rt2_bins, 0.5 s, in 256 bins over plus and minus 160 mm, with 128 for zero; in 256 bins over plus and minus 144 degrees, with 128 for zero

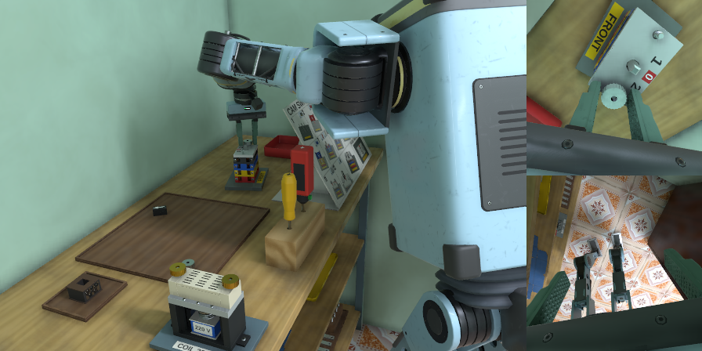R 330 -157 301, 0 0 -100, 0 -100 0, 110. L 595 367 117, -1 1 -100, -2 100 1, 32. Base. Camera -723 545 572, 91 -15 -39, -18 -98 -4

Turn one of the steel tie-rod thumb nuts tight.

0 128 128 128 128 128 128 0 129 129 128 128 127 175 181 128 128 128
